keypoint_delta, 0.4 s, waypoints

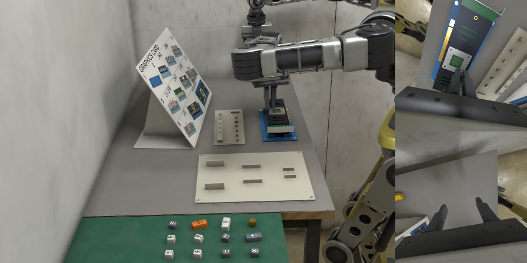R 184 601 1760, 0 100 0, 100 0 -4, 67. L 190 657 1426, -1 100 1, -99 0 -13, 7. Base. Camera 722, -3 46 89, 100 7 0

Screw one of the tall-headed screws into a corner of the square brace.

R500500500500500500500500500 L500500500485500498514500502 B500500500
